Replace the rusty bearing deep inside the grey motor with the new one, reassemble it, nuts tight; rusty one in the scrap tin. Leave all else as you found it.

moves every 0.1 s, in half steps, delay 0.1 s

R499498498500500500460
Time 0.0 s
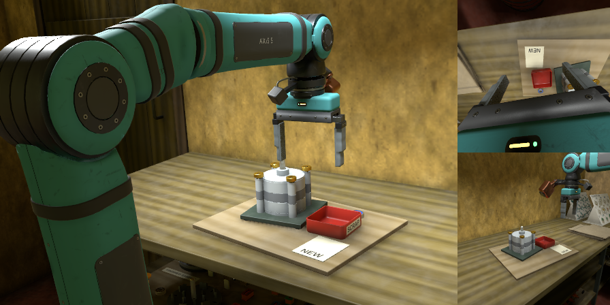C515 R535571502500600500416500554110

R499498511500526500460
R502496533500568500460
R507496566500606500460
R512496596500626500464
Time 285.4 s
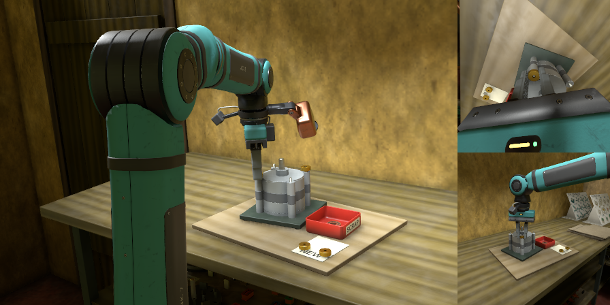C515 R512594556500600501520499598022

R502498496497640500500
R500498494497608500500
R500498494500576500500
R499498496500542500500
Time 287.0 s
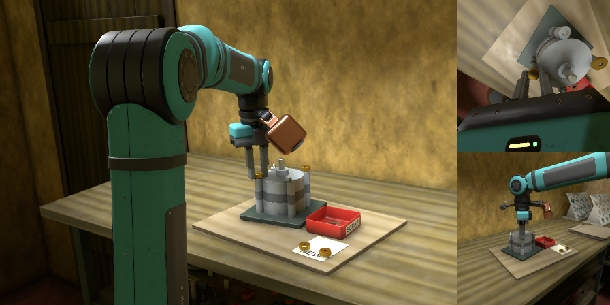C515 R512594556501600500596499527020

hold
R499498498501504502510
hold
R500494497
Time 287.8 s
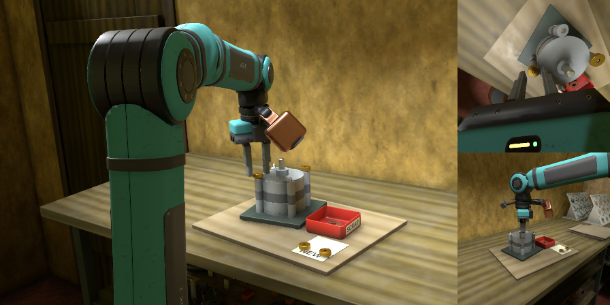C515 R513591554500600500595500530030

R541474398500408500500
R548488381500398500500
R550502374500394500500
R551512373499392498500
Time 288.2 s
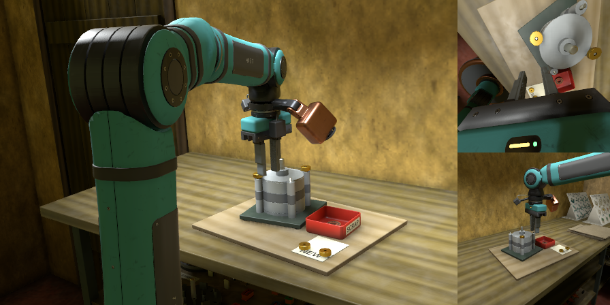C515 R519588540500600500573500569030

R553526375499392498500
R549540380500392497500
R544560390502392499500
R538578403502392499500
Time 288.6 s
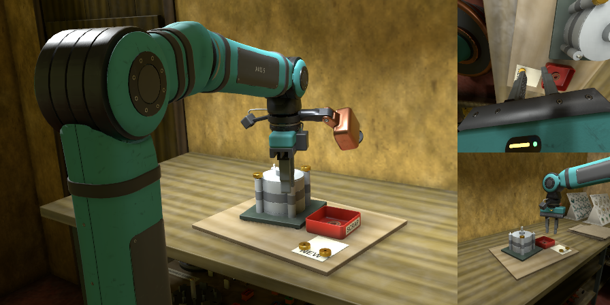C515 R528594518500600500514500599030

R529590427500392500500
R521592448499392498500
R511578470499392498500
R504558483502398499500
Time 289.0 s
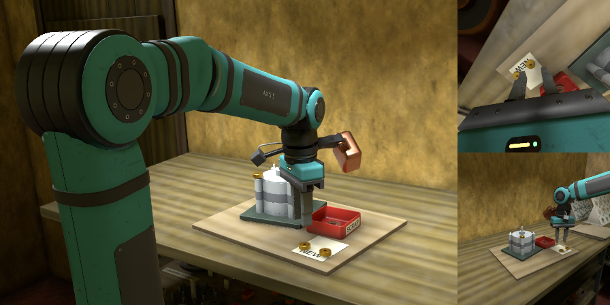C515 R532607509499600500463500593030

R501536492502426499500
R499520496
R500510497
R499504498500494500500
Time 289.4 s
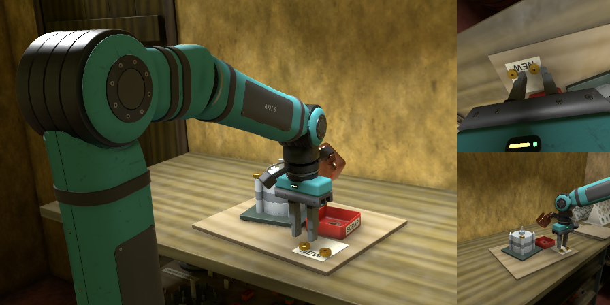C515 R532613508500600500430500571030

hold
hold
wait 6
R497506500
R497514500
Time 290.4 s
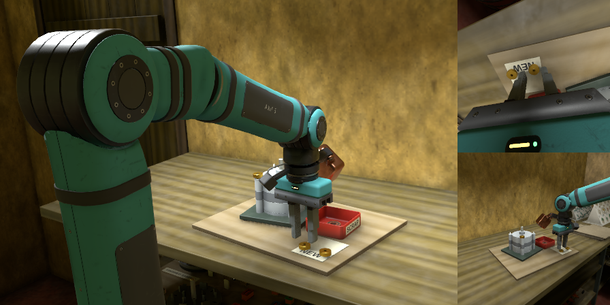C515 R532614508500600500429500570030

R499520498
R499520498
R499520498
R499518498
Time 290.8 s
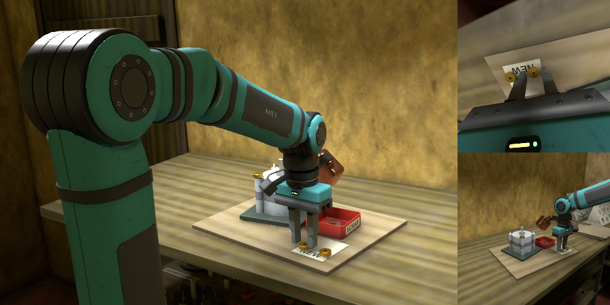C515 R532617508500600500429500570030

hold
hold
hold
hold
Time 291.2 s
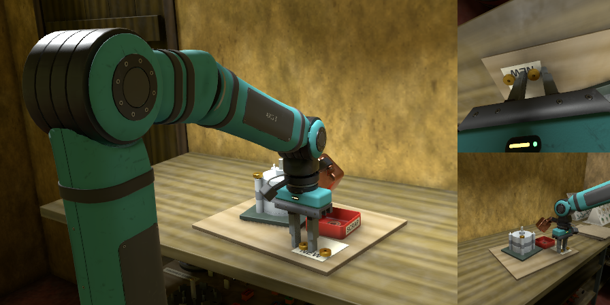C515 R532619508500600500429500570030

R499498498500500500469
hold
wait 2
R499496498
R500478500
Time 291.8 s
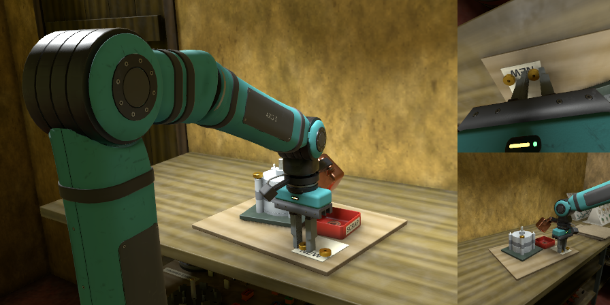C515 R532619508500600500429500570022

R500454500500496500500
R498420507500466500500
R496396517500432500500
R495384534500396500500
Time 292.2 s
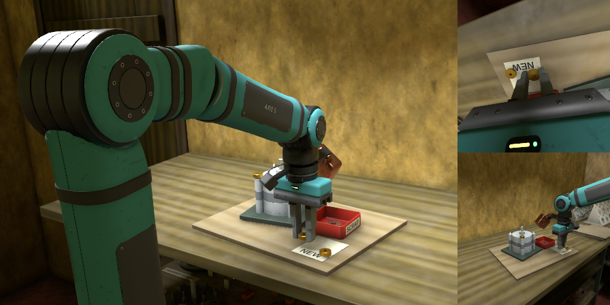C515 R532609509500600500420500559022

R494384551500376500500
R489394570500364500500
R487404586500360500500
R485420601500358500500
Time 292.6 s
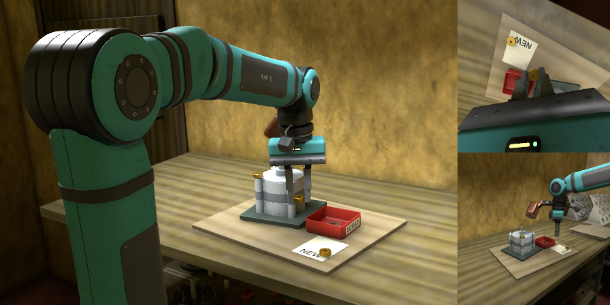C515 R531594517501600500400501502022

R485436611498358501500
R483450618500358503500
R483462624498358501500
R481474628501358502500
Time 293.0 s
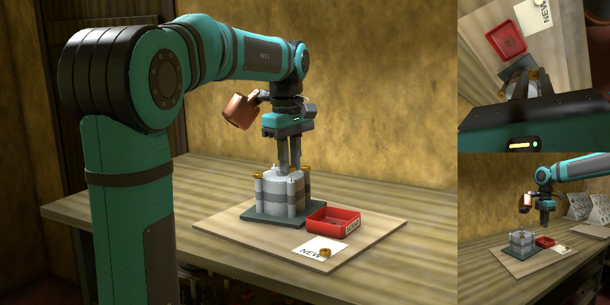C515 R528583537500600500435500424022

R481482628500358500500
R480490629500358500500
R481498628500358500500
R482510622500358500500
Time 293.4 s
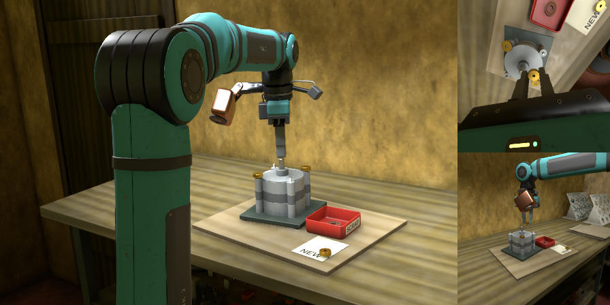C515 R525581558500600500508500400022

R485522611500358500500
R489532581500358500500
R494536551500364500500
R496528522501402502500
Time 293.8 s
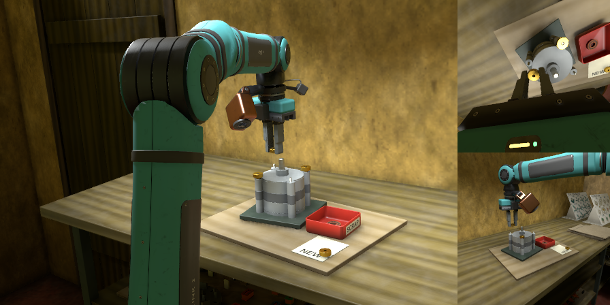C515 R523585572500600500569500428022

R498518507500444500500
R498508501
hold
hold
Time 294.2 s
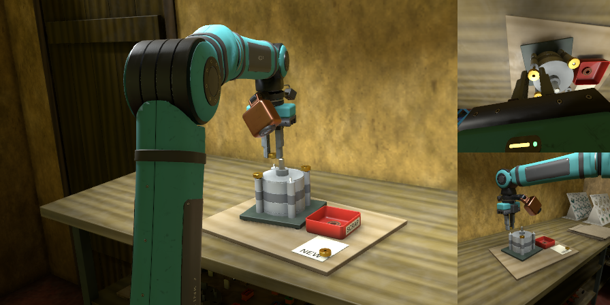C515 R523588574500600499589500455022

hold
hold
hold
R502498496
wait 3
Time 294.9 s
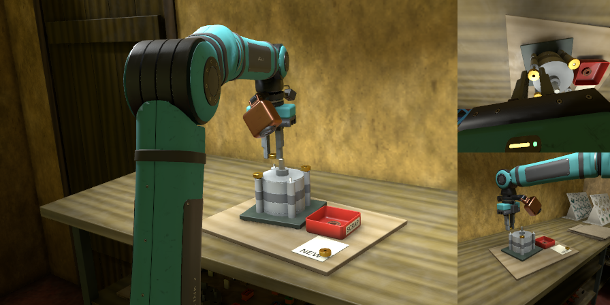C515 R523589574500600499589500455022

hold
R503504497
R504512499
R504516499
R502516499
R500514497
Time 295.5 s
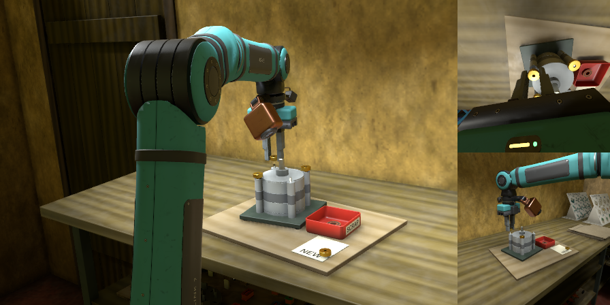C515 R524591574500600500589500455022

R500512497
R500512497
R502512499
hold
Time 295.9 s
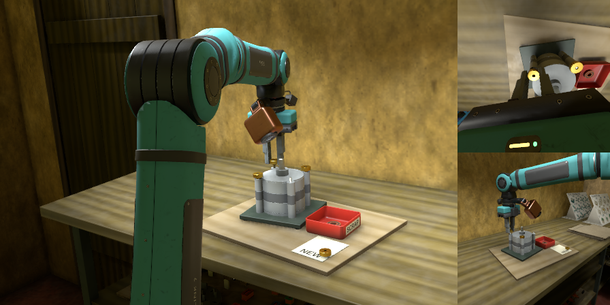C515 R524593574500600500589500455022

hold
hold
R500500497502514499500
R500500497502536499500
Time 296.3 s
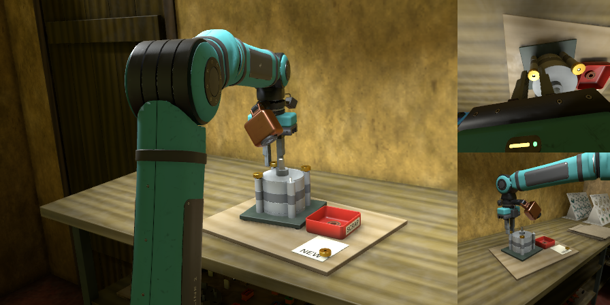C515 R523594574500600500589500455022

R502500496502574499500
R502500496500610500500
R503500495500634500500
R503500495500646500500
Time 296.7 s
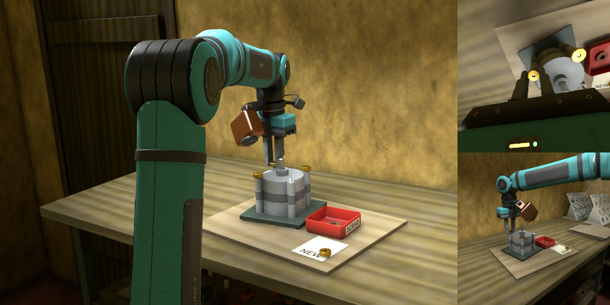C515 R523594574500600500563500423022

R502500493500650500500
R502500493500652500500
R502500493500652500500
R501500492500654500500
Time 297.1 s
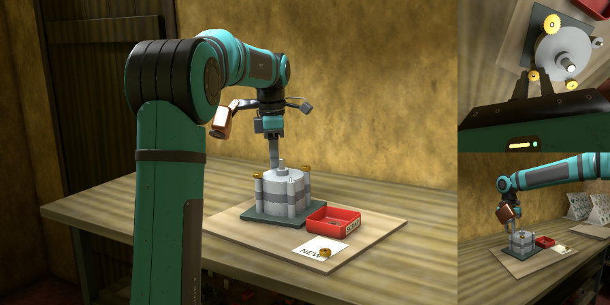C515 R523594574500600500477500403022

R501500492500654500500
R501500492500654500500
R499500490500652500500
R499500490500652500500
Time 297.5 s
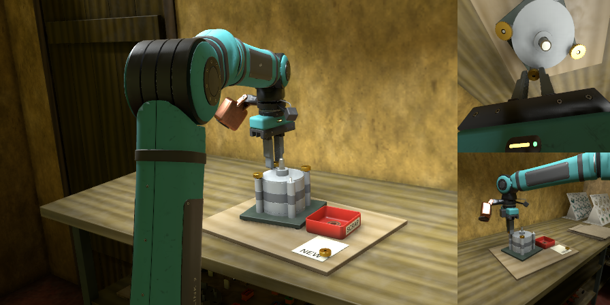C515 R523594574500600500412500453022

R498500491500652500500
R498500491500652500500
R498500491498650501500
R496500493498648501500
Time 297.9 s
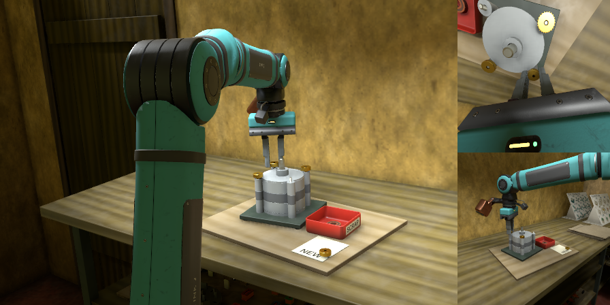C515 R523594574500600501406500533022

R496500493498650501500
R496498493498650501500
R496498493498652501500
R496498495498652501500
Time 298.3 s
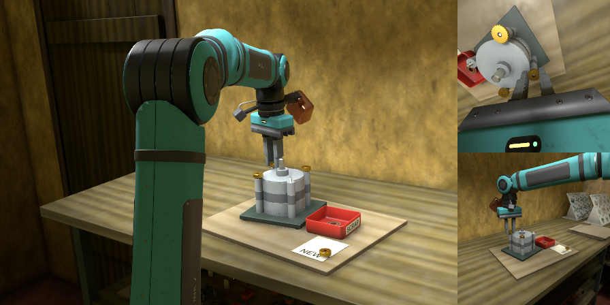C515 R523594574501600501460499592022

R496498495498652501500
R496498495500652503500
R497498497500654503500
R497498497500654503500
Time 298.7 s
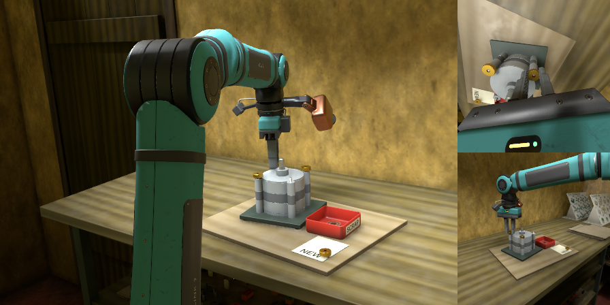C515 R523594574501600501531499595022

R499498498500654503500
R500498497500652503500
R500498497500652503500
R500498497500648503500
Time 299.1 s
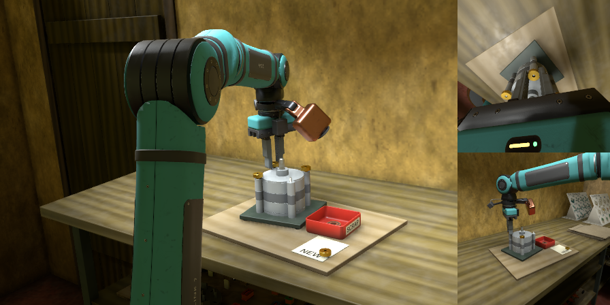C515 R523594574501600500595499531022

R500498497500610503500
R500498497501564502500
hold
hold
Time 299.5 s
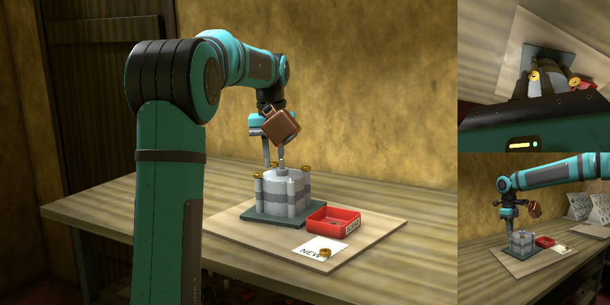C515 R523594574501600500599499483022

hold
hold
R499498496498486501510
R499496493498464501508
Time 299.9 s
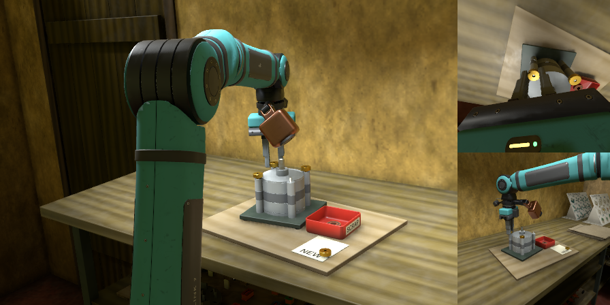C515 R523594574501600500599500484031

R499496493500426500500
R499496496501392502500
R500496497501366502500
R500498497500354500500
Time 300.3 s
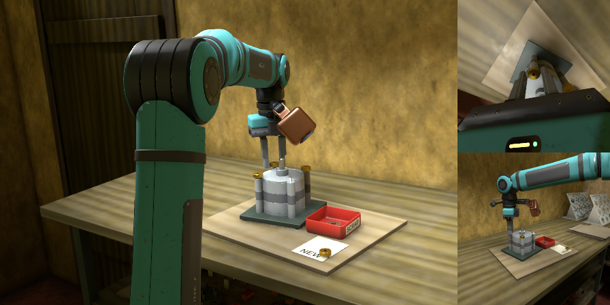C515 R523594574500600500594500533030

R500498497502350499500
R500498497502348499500
R499496498502348499500
R499496498500348500500
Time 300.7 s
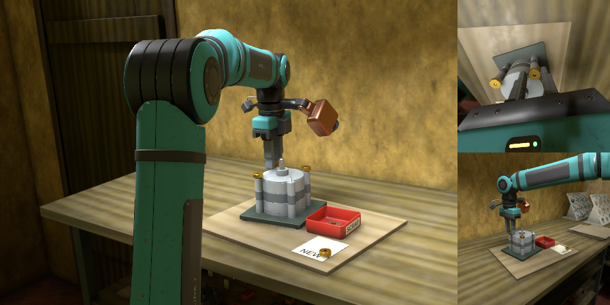C515 R523594574500600500539500592030

R500496497500350500500
R500498497500350500500
R500498497503350500500
R500498497501348502500
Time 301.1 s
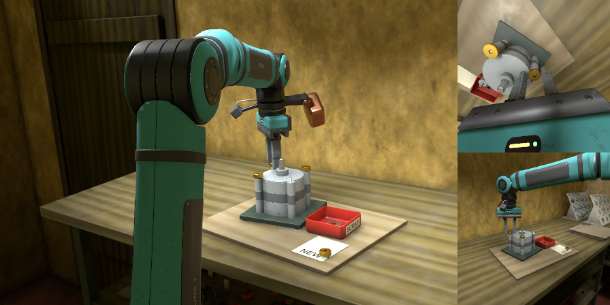C515 R523594574500600500458500591030

R500496497501348502500
R500496497500348500500
R500496497500348500500
R500496497501348502500
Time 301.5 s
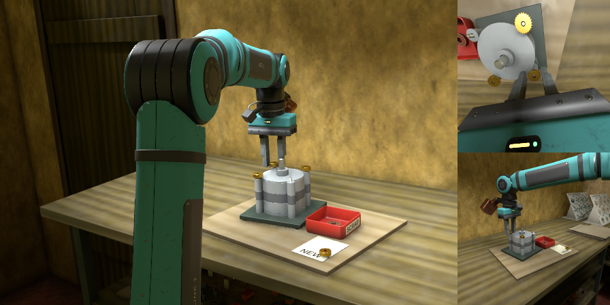C515 R523594574500600500404500530030

R502498499501348502500
R502498499501350502500
R500498497500350500500
R500496497500350500500
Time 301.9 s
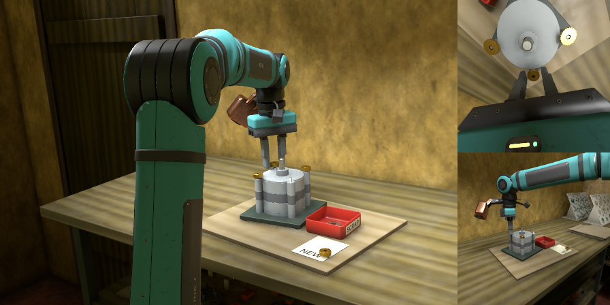C515 R523594574500600500409500458030

R500496497500348500500
R500498497500348500500
R500498497500348500500
R500498497500348500500
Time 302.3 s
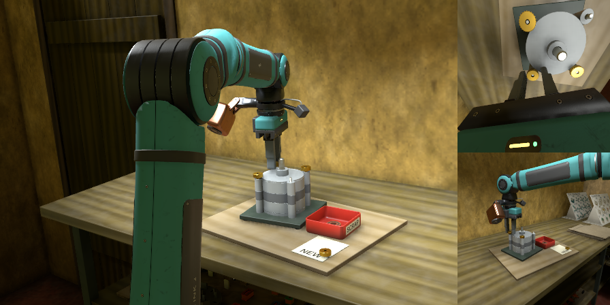C515 R523594574500600501480501402030

R502496499500348500500
R500496500500348500500
R499498498499350498500
R499498498499356498500
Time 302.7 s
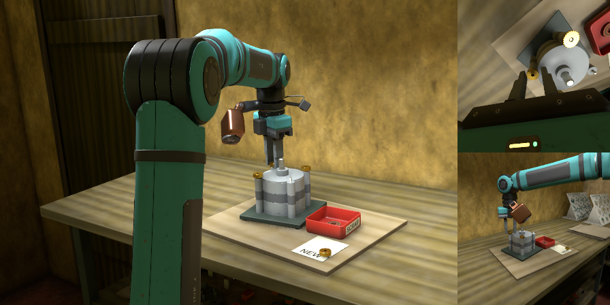C515 R523594574500600501560501420030

R500498497499396498500
R500496497500440500500
hold
hold
